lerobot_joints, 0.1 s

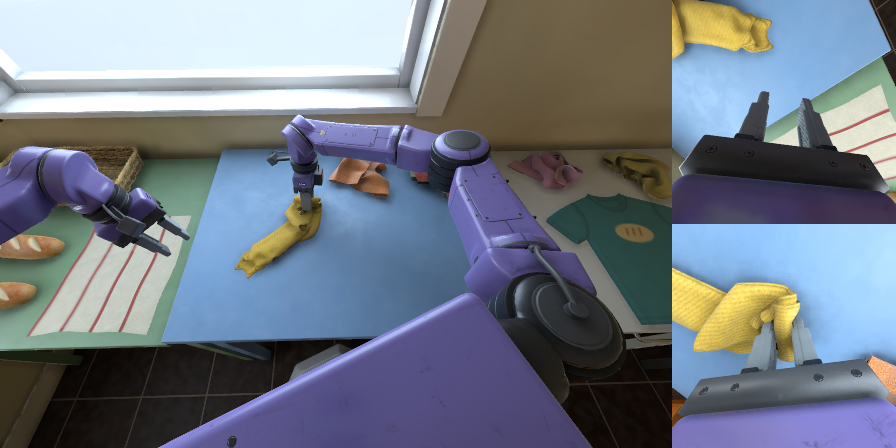R joints 83 30 85 74 66 100 -48, 557 -136 848, -15 8 -99, 86 -48 -17, 24. L joints 113 51 64 102 91 88 -144, 489 186 963, -10 -25 -96, -34 92 -20, 39. Torso joints 731. Base. Head -24 57. Camera 113 -28 1433, 49 -22 -84, -41 -91 0
{"right_j1.pos": 83.4, "right_j2.pos": 29.8, "right_j3.pos": 84.6, "right_j4.pos": 74.2, "right_j5.pos": 65.6, "right_j6.pos": 99.7, "right_j7.pos": -48.0, "right_grip.pos": 26, "left_j1.pos": 113.2, "left_j2.pos": 51.4, "left_j3.pos": 64.5, "left_j4.pos": 102.1, "left_j5.pos": 91.0, "left_j6.pos": 88.4, "left_j7.pos": -143.5, "left_grip.pos": 41, "t1.pos": 730.7, "forward.pos": 0.0, "left.pos": 0.0, "turn_left.pos": 0.0, "pan.pos": -24.0, "tilt.pos": 57.4}

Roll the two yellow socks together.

{"right_j1.pos": 83.2, "right_j2.pos": 30.1, "right_j3.pos": 84.6, "right_j4.pos": 75.1, "right_j5.pos": 65.5, "right_j6.pos": 99.5, "right_j7.pos": -47.3, "right_grip.pos": 18, "left_j1.pos": 113.1, "left_j2.pos": 51.3, "left_j3.pos": 64.5, "left_j4.pos": 101.9, "left_j5.pos": 91.1, "left_j6.pos": 88.4, "left_j7.pos": -143.6, "left_grip.pos": 41, "t1.pos": 730.5, "forward.pos": -0.1, "left.pos": 0.0, "turn_left.pos": 0.0, "pan.pos": -24.0, "tilt.pos": 57.4}
